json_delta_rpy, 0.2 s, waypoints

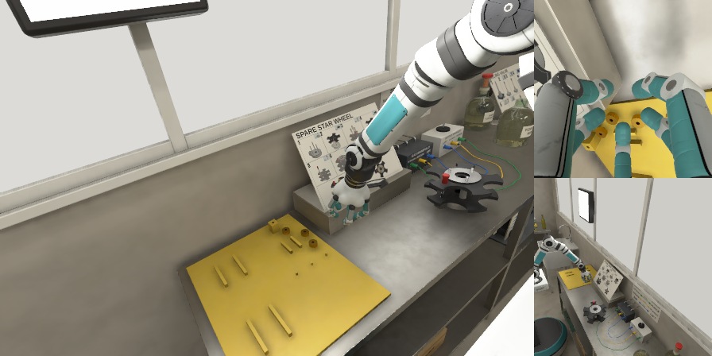R 606 -83 941, 32 -5 -94, -21 97 -12, 42, tips 0 -29 147, 27 -9 146, 17 23 146, -17 23 146, -27 -9 146. Base. Camera 105 424 1489, 78 -39 -48, -52 -84 -16

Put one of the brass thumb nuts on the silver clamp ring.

{"arm": {"position": {"x": 16.8, "y": 83.8, "z": -20.0}, "rotation": {"roll": -3.7, "pitch": 0.4, "yaw": 19.2}, "grip": 0.27, "thumb": {"thumb_x": 0.0, "thumb_y": -0.2, "thumb_z": 0.0}, "index": {"index_x": 0.1, "index_y": 0.0, "index_z": 0.1}, "middle": {"middle_x": 0.3, "middle_y": 0.2, "middle_z": 0.1}, "ring": {"ring_x": -0.3, "ring_y": 0.3, "ring_z": 0.1}, "little": {"little_x": -0.4, "little_y": 0.0, "little_z": 0.1}}, "base": {"forward": 0.0, "left": 0.1, "turn_left": 0.0}}
